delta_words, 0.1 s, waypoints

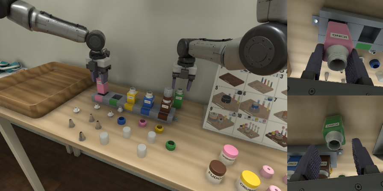R 190 306 619, 0 100 0, 98 0 -21, 56. L -185 303 642, 0 100 0, 93 0 -37, 39. Base. Camera 422, 3 51 86, 100 -6 0

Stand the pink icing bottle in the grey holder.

R up 1 cw 1 L up 1 close 3 B500500499
